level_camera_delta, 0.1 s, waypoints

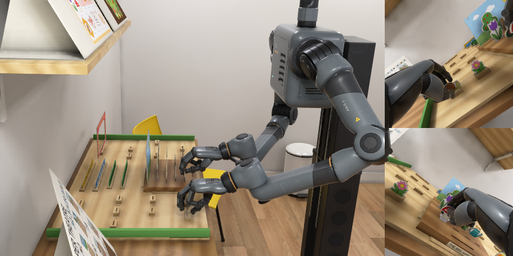R 7 646 1439, -54 84 1, -84 -54 -4, 0, tips 20 60 113, 26 70 125, 6 68 129, -12 33 67. L 14 659 1210, -41 91 1, 91 41 -2, 21, tips 17 -36 124, 26 -73 125, 6 -73 125, -12 -33 68. Base. Camera 704, 1 31 95, 100 -3 0

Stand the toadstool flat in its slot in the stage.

R500507501500500499500t504515489i499487497m500490497r500500500 L500500500500500500501t500501499i500500500m500500500r500500500 B500500500
